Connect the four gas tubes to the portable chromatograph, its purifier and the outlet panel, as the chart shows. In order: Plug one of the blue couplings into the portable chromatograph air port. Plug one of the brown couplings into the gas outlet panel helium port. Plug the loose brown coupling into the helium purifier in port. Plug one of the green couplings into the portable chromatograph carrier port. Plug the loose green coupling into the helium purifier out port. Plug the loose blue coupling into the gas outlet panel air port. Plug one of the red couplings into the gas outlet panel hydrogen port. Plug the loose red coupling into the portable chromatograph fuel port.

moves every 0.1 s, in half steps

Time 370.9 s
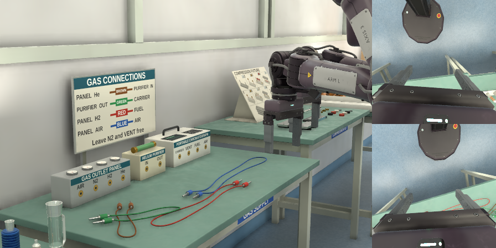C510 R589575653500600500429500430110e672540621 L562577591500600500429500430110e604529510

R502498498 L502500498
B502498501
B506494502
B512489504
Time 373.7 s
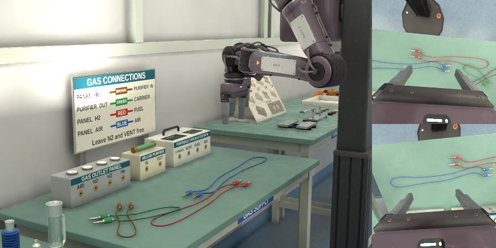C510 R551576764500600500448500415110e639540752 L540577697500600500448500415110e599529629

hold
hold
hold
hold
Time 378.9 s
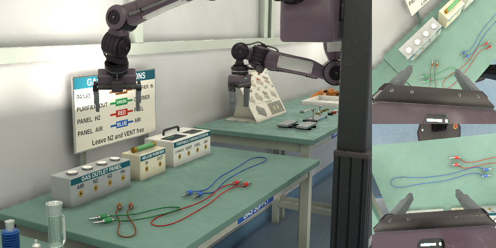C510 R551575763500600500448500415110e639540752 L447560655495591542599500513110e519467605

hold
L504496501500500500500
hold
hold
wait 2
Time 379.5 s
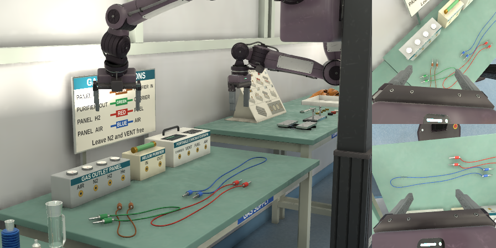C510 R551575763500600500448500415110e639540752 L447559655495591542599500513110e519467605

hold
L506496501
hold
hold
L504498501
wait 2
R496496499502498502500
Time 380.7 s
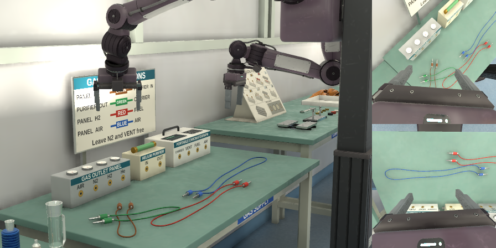C510 R543572761493600503458499409110e635540754 L448559655495591542599500513110e519467605

R423460470509466525500
R412452462512460529500
R405442450515454532500
R401434439519448535500
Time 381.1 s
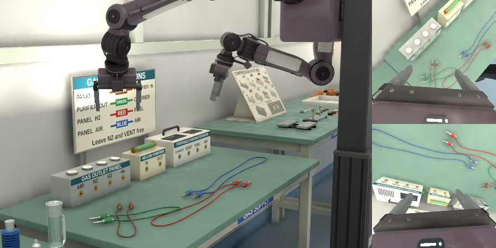C510 R526564755474596506482502402110e625540759 L448559655495591542599500513110e519467605

R402426427522442538500
R406420416526436539500
R415416403530432539500
R426418391532430540500
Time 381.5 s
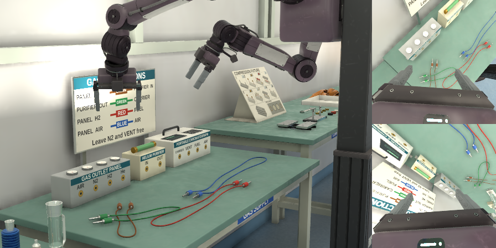C510 R502545735443582504529525408110e609536767 L447559655495591542599500513110e519467605

R440426384536426539500e425464533
R457438380541424536500e426458531
R474450379546422535500
R489466383552416534500
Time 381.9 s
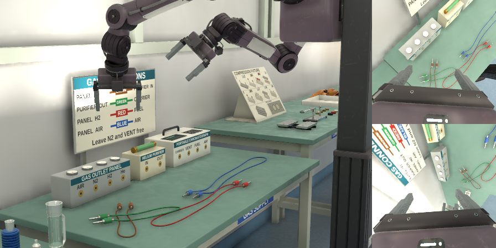C510 R491532709425565489560561449110e593526775 L448559655495591542599500513110e519467605

R501484385560408534500
R511500394570400536500
R523516407574396537500e439426525
R532530429574396535500e449428519
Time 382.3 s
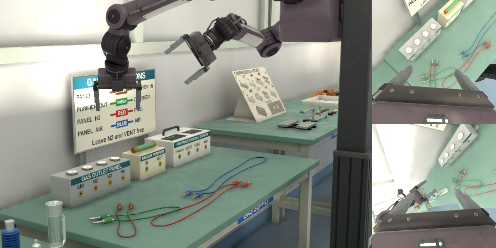C510 R492532686426557465548582531110e579511781 L447559655495591542599500513110e519467605

R538542451571400532500
R538550476567406529500
R538554496564412526500
R535556516559418521500
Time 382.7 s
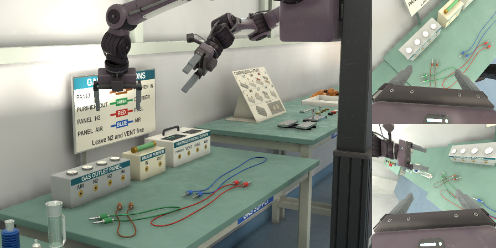C510 R499543679444566450488553584110e570496784 L448559655495591542599500513110e519467605

R531554534553424518500e472432504
R527548545546430512500e477432503
R523540554541440509500e482440500
R518532557538448506500
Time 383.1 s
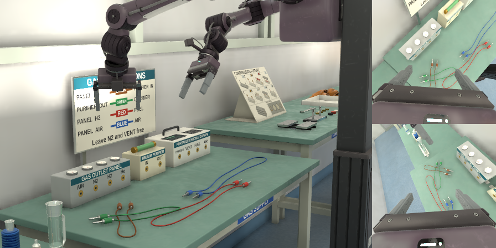C510 R504554688463580452440519578110e565482786 L447559655495591542599500513110e519467605

R514526556532454503500
R513518552526462502500
R510514547520470500500
R508508539516476500500e493470492
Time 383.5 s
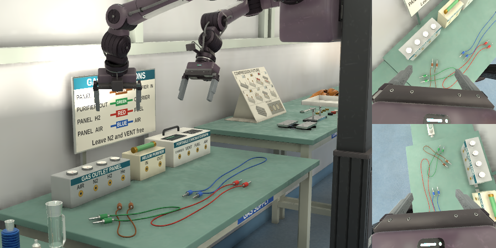C510 R507559700475588461419503558110e564473786 L448559655495591542599500513110e519467605

R506504528512484501500e494476490
R505502515506492501500
R505500505502496500500
hold
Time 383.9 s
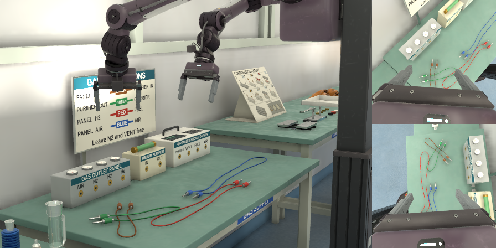C510 R507560703478591464414500551110e564470786 L448559655495591542599500513110e519467605

hold
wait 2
R506498501
R506496501
hold
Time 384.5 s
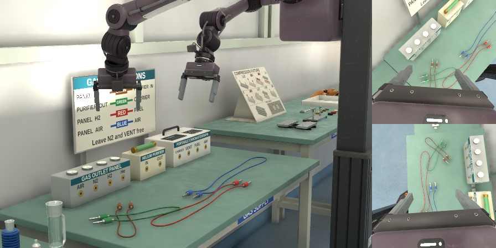C510 R507559703478591464414500551110e564470786 L448559655495591542599500513110e519467605

R504498501
hold
hold
R504500501e497502495 L504500501e492500507
R504506501e497508495 L504506501e492506507
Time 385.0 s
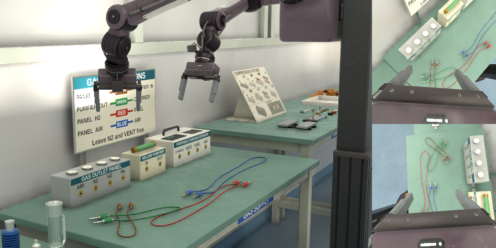C510 R507560703478591464414500551110e564470786 L448560655495591542599500513110e519467605

R504514501e497518495 L504512501e494518507
R502524500e497528495 L504524501e494528507
R502534502e497538495 L504534501e492538507
R504542501e497544495 L502540502e492544507
